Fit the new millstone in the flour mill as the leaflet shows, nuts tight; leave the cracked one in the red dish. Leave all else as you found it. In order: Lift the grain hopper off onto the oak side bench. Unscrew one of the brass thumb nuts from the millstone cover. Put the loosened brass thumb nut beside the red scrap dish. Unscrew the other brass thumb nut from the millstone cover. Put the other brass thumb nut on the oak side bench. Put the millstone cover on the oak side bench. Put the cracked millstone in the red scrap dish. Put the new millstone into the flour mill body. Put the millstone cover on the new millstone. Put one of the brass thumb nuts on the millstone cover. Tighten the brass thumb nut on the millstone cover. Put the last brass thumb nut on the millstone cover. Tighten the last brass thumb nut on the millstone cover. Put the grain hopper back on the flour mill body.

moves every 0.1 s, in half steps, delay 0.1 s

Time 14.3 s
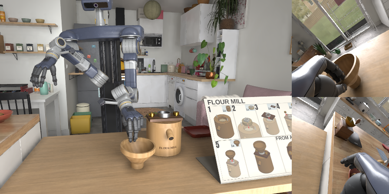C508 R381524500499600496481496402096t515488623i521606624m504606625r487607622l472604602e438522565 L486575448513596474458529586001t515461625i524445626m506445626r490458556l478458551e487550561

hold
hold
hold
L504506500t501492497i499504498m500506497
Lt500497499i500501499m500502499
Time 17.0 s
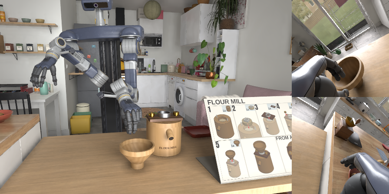C508 R381524500499600496481496402096t515488623i521606624m504606625r487607622l472604602e438522565 L485566452513596473458529586029t515476625i524429626m506435624r490460566l479461559e487550562

Lt500532500i493468499m499522461
Lt500529497i493474496m498512460
Li494486496m501503474
Lm501501489
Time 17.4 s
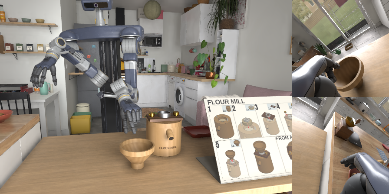C508 R381524500499600496481496402096t515488623i521606624m504606625r487607622l472604602e438522565 L485566452513596473458529586069t515510624i516396624m505456579r490460566l479461559e487550562

Lm501501495
hold
L508496499502502500500t500492501i499513501
L518480498504502500500t500489501i499516501
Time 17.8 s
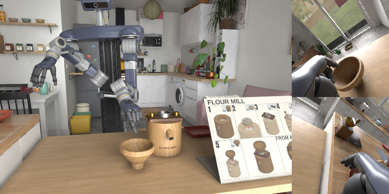C508 R381524500499600496481496402096t515488623i521606624m504606625r487607622l472604602e438522565 L485566452513596474459529586068t515510624i515398625m506457574r490460566l479461559e487550561

L532460497506504503500t500486501i500515501
L546444501508508503500t500488500i500513500
L561434508512510503500t500487500i500513500
L569434515514510503500t500487500i500512500
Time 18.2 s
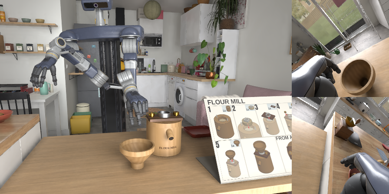C508 R381524500499600496481496402096t515488623i521606624m504606625r487607622l472604602e438522565 L494553453510597478462524589040t515493624i515419625m506457574r490460566l479461559e487549556

L576444524514512505500t500488500i500505500
L583456532516514506500t500490500i500505500
L589466539516514504500t500499500i500505500
L590474541516514504500t500501500i500502500
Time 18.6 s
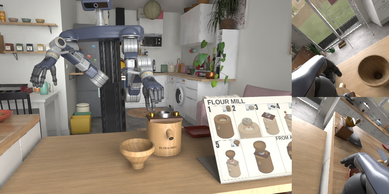C508 R381524500499600496481496402096t515488623i521606624m504606625r487607622l472604602e438522565 L511542460505599487470514594024t515481624i515427625m506457574r490460566l479461559e491547547

L592482541516514504500t500499500i500502500
L592484543516514504500t501493499i501506499m500500499r500500499l500500499
L588490543514512503500t500499500i500501500m500500501r500500501l500500501
L582498540512508503500t500499500i500498500
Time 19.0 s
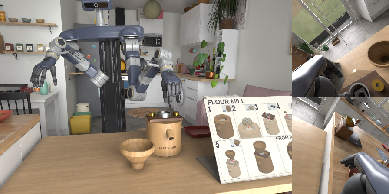C508 R381524500499600496481496402096t515488623i521606624m504606625r487607622l472604602e438522565 L530538470501600497479504598020t515479624i516431625m506457573r490460566l479461559e499543539

L565510531510506503500r500500501l500500501
L542520518506504501500
L523522508
hold
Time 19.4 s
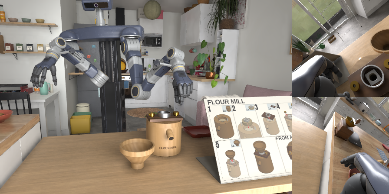C508 R381524500499600496481496402096t515488623i521606624m504606625r487607622l472604602e438522565 L540541476500600501482499598023t515480624i515427625m506457575r490460567l478461560e502542538

hold
hold
hold
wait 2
L506502497
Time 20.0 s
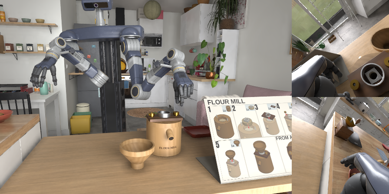C508 R381524500499600496481496402096t515488623i521606624m504606625r487607622l472604602e438522565 L540541476500600501482499598023t515480624i515427625m506457575r490460567l478461560e502542539

hold
hold
hold
L504516498t500495500i500504500
L504530498
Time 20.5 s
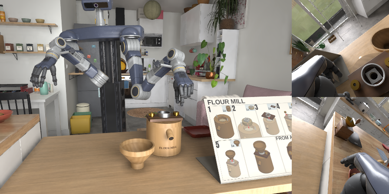C508 R381524500499600496481496402096t515488623i521606624m504606625r487607622l472604602e438522565 L540541476500600501482499598022t515479624i515427625m506457575r490460567l478461560e502542539

L504542500i500504500
L504546500t500497500i500503500m500500499r500500499l501500499
L504540500500502500500t500493499i500507499m500500497r500500497l501500498
L506532499t500499500i500501500m500499500r500500499l501500500
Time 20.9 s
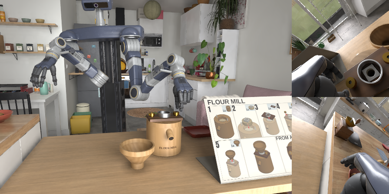C508 R381524500499600496481496402096t515488623i521606624m504606625r487607622l472604602e438522565 L540549476500600501482499598015t515474624i516432625m506457574r490460566l479461560e500545543

L510520483i499499500r500500501
L507508471l500500501
L492504479t500502500
L475504493
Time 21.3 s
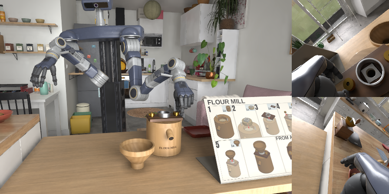C508 R381524500499600496481496402096t515488623i521606624m504606625r487607622l472604602e438522565 L539552473500600501482499598019t512478625i515432625m506456574r490460566l479461560e500544543

L467504491t503495499
L465504486t506494500
L472502515t507491499
L487504545t506489499
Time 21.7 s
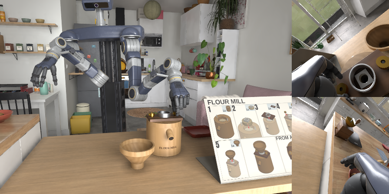C508 R381524500499600496481496402096t515488623i521606624m504606625r487607622l472604602e438522565 L533552472500600500483500599019t514478625i515432625m506456574r490460566l479461560e496546546

L514504538t501497500
L535502512t499501500
L546504507i500502500
L549506511
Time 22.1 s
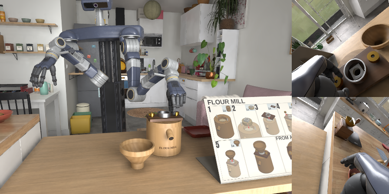C508 R380524500499600496481496402096t515488623i521606624m504606625r487607622l472604602e438522565 L534552478500600500484500599016t516473624i516427626m506456574r490460566l479461560e497547547

L538506484t499501500i499509499
L521504452i500511498
L496504459i500504499
L476504483i500499500
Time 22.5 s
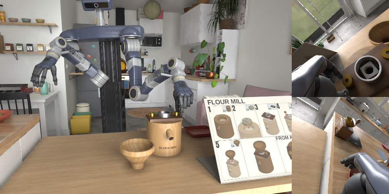C508 R381523500499600496481495402096t515488623i521606624m504606625r487607622l472604602e438522565 L540552473500600500482500598015t514475624i515434625m506456574r490460566l479461560e500544543

L465504490
L463504488t507496500
L472504515t509492500
L489504545t507490499
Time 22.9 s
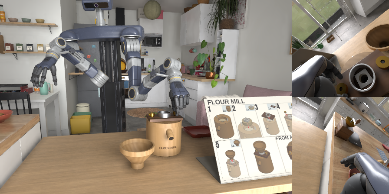C508 R381524500499600496481496402096t515488623i521606624m504606625r487607622l472604602e438522565 L533552472500600500483500598019t514478625i515432625m506456574r490460566l479461560e496546546

L514504538t501497500
L535502512t498501500
L546504507
L549506509i499504499
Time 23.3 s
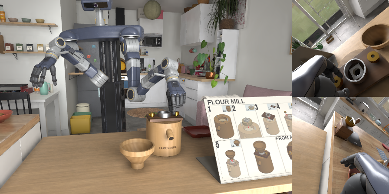C508 R380524500499600496481496402096t515488623i521606624m504606625r487607622l472604602e438522565 L535551478500600500484500599018t516474624i516425626m506456574r490460566l479461560e497547547

L540506484i499509499
L521504452i500510499
L494504459i500504500
L474504483i500499500
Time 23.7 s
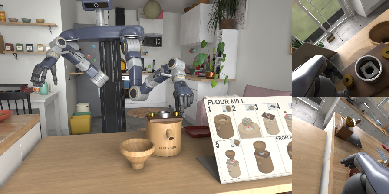C508 R381523500498600496481495402096t515488623i521606624m504606625r487607622l472604602e438522565 L540552473500600500482500598015t514475624i515434625m506456574r490460566l479461560e500544543

L465504490
L465504488t507496500
L474504516t509492500
L489504545t506490499
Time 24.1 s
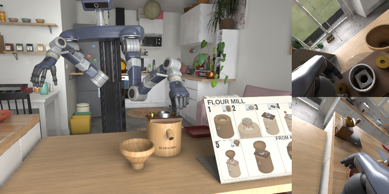C508 R381524500499600496481496402096t515488623i521606624m504606625r487607622l472604602e438522565 L533551472500600500483500598019t514478625i515432625m506456574r490460566l479461560e496546546

L512504537t501497500
L535502512t498500500
L546504507t498502500
L549506511i499504499
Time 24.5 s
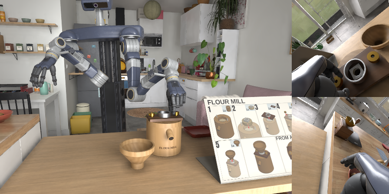C508 R380524500499600496481496402096t515488623i521606624m504606625r487607622l472604602e438522565 L534551478500600500484500599017t516473624i516426626m506456574r490460566l479461560e497547547

L536506500t499501500i499510499
L520504480i500511499
L508502479
L503504488i500500499
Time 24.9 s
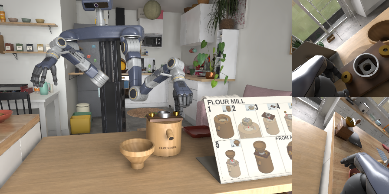C508 R381523500499600496481495402096t515488623i521606624m504606625r487607622l472604602e438522565 L540551477500600500483500598014t515474624i515434625m506456574r490460566l479461560e499545544

Li500498500
hold
L509504495
L514504477i500499500
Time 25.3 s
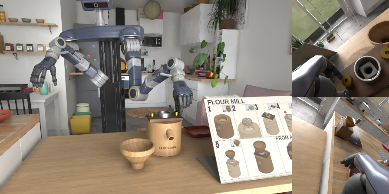C508 R381524500499600496481496402096t515488623i521606624m504606625r487607622l472604602e438522565 L540551476500600500483500598015t515474624i515433625m506456574r490460566l479461560e499545544

L514504463
L492504479
L468504499
L457504492t504498500
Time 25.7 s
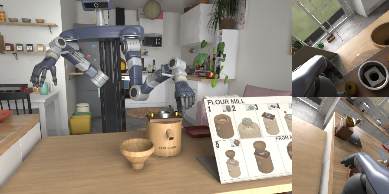C508 R381524500499600496481496402096t515488623i521606624m504606625r487607622l472604602e438522565 L539552472500600501482499598016t509476624i515432625m506456574r490460566l479461560e499545543

L453504483t509497500
L462504516t511491500
L482504557t509488499
L516504546t502497499
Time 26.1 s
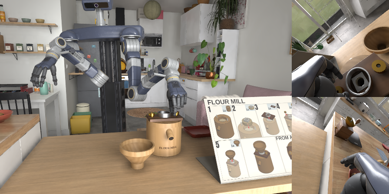C508 R380524500499600496481496402096t515488623i521606624m504606625r487607622l472604602e438522565 L530552475500600500483500598015t516474624i515432625m506456574r490460566l479461560e495547549

L543502512t499501500
L554504505t497502500
L561506514
L550506483i499509499
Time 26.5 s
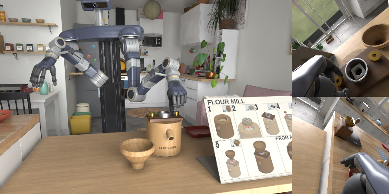C508 R380524500499600496481496402096t515488623i521606624m504606625r487607622l472604602e438522565 L536551479500600500484500599019t516474624i516423626m506456574r490460566l479461560e498546547

L526506440i499511499
L493502451i500503500
L465504484
L455504489i500499500
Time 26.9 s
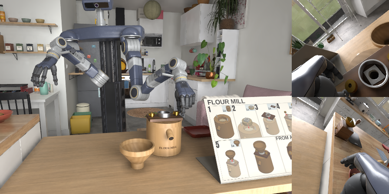C508 R381524500498600496481496402096t515488623i521606624m504606625r487607622l472604602e438522565 L540551472500600501482499598016t510475624i515433625m506456574r490460566l479461560e499545543

L453502483
L464502517t511492500
L484504557t508489500
L516506546t502497500
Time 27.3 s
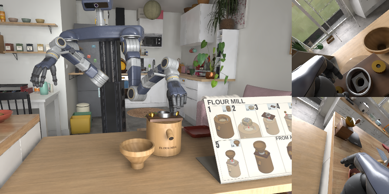C508 R381524500499600496481496402096t515488623i521606624m504606625r487607622l472604602e438522565 L530551475500600500483500598016t516475624i515432625m506456574r490460566l479461560e495547549

L543504510t499500500
L554504505t498501500
L561504514t498501500
L550506483i499509499
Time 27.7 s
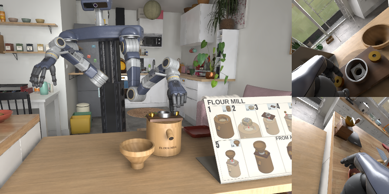C508 R380524500499600496481496402096t515488623i521606624m504606625r487607622l472604602e438522565 L536551479500600500484500599019t516474624i515423627m506456574r490460566l479461560e498546546

L528506440i500511498
L493504451i500503499
L465504484
L455502489i500499501
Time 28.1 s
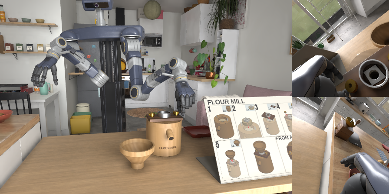C508 R381524500498600496481496402096t515488623i521606624m504606625r487607622l472604602e438522565 L540551472500600501482499598015t510475624i515433625m506456574r490460566l479461560e499545543

L455502483t508498500
L464504517t511491500
L484504557t508488499
L516504546t502497500
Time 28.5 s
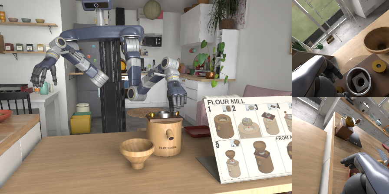C508 R381524500499600496481496402096t515488623i521606624m504606625r487607622l472604602e438522565 L530551475500600501483500598016t516475625i515432626m506456574r490460566l479461560e495547549

L543504510t499500500
L554504505t497502500
L561506514
L550508483t499501500i499508498
